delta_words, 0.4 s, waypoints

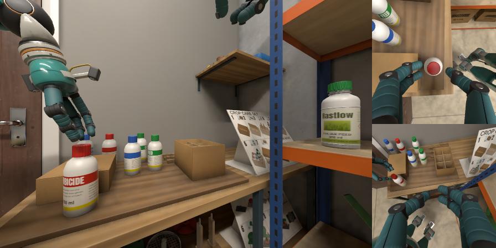R 71 -176 188, -20 78 60, 95 0 31, 15, tips 0 -16 145, 12 16 147, -12 16 147. L -231 19 269, 32 94 12, 39 -1 -92, 45, tips 0 32 146, 12 -31 147, -12 -31 147. Base. Head 23 0. Camera 197, 0 0 100, 100 0 0

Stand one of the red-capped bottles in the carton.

R right 0 open 1t500500500i500500500m500500500 L left 1 down 31 away 1 tipaway 0 open 1t500500500i500500500m500501500 B500500500
